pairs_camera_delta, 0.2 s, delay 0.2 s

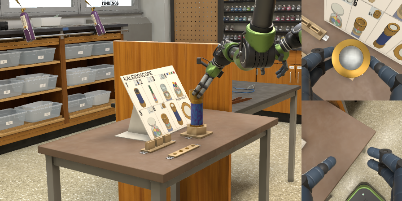R 542 -124 2163, -14 73 67, 99 8 11, 53, tips 0 -36 145, 12 34 146, -12 34 146. L 199 -36 2039, -55 80 22, 12 -19 97, 52, tips 0 34 145, 12 -35 147, -12 -35 147. Base. Camera 540, -2 -98 -19

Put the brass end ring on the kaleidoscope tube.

R: position x=+0 y=+0 z=+0 grip=+1 thumb thumb_x=+0 thumb_y=+0 thumb_z=+0 index index_x=+0 index_y=+0 index_z=+0 middle middle_x=+0 middle_y=+0 middle_z=+0 | L: position x=+0 y=+7 z=+1 grip=-15 thumb thumb_x=+0 thumb_y=-17 thumb_z=-4 index index_x=+0 index_y=+14 index_z=-3 middle middle_x=+0 middle_y=+15 middle_z=-3 | base forward=+0 left=+0 turn_left=+0.0
